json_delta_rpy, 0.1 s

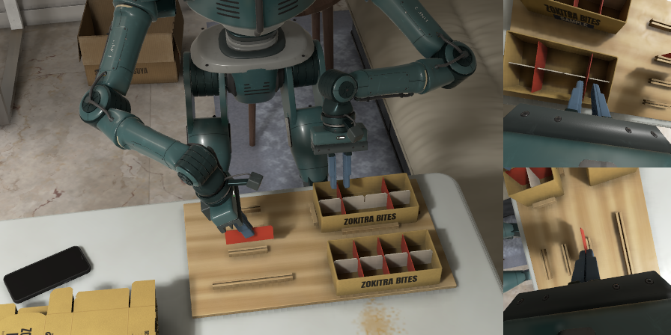R 526 -76 76, -2 41 -91, 100 -1 -2, 1. L 422 131 81, 36 -2 -93, 0 -100 1, 16. Base. Camera 1681 -139 1301, -74 5 -67, 11 99 -4

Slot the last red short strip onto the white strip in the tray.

{"right": {"position": {"x": -3.4, "y": 4.8, "z": 8.2}, "rotation": {"roll": 3.3, "pitch": 1.5, "yaw": -1.3}, "grip": 0.00}, "left": {"position": {"x": 1.5, "y": -0.9, "z": 7.2}, "rotation": {"roll": -3.4, "pitch": -1.2, "yaw": -1.5}, "grip": 0.23}}
